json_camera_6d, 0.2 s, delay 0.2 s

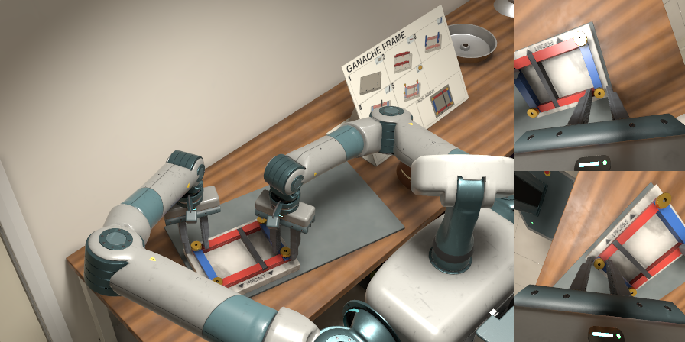R 68 190 1709, 3 70 71, -89 -31 35, 35. L -146 178 1732, 3 71 71, -95 24 -19, 35. Base. Camera 1413, -3 -70 -71
{"right": {"position": [0.068, 0.190, 1.709], "rotation": [-0.461, 0.641, -0.614, -0.887, -0.305, 0.346], "gripper": 0.035}, "left": {"position": [-0.146, 0.178, 1.732], "rotation": [0.302, 0.667, -0.682, -0.953, 0.237, -0.190], "gripper": 0.035}, "base": [0.000, 0.000, 0.000]}

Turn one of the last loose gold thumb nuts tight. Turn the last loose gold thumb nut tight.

{"right": {"position": [0.068, 0.190, 1.709], "rotation": [-0.172, 0.703, -0.690, -0.984, -0.098, 0.146], "gripper": 0.035}, "left": {"position": [-0.146, 0.178, 1.732], "rotation": [0.963, 0.165, -0.214, -0.268, 0.689, -0.673], "gripper": 0.035}, "base": [0.000, 0.000, 0.000]}
